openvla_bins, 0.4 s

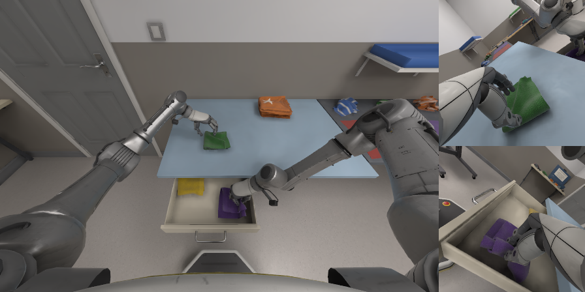R 89 259 683, 0 67 74, -100 0 0, 6, tips 15 33 136, 26 53 136, 7 55 137, -12 53 132. L -65 -69 803, 20 65 73, -98 14 15, 57, tips 13 -15 134, 25 -88 135, 6 -87 135, -11 -88 131. Base. Head 0 48. Camera 1383, 0 -67 -75

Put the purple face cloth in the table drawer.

128 128 128 128 128 128 123 123 97 132 128 158 130 127 153 129 129 144 127 128 128 128 128 128 128 140 128 128 128 128 128 128 128 128 128 128 128 128 128 128 128 128 128
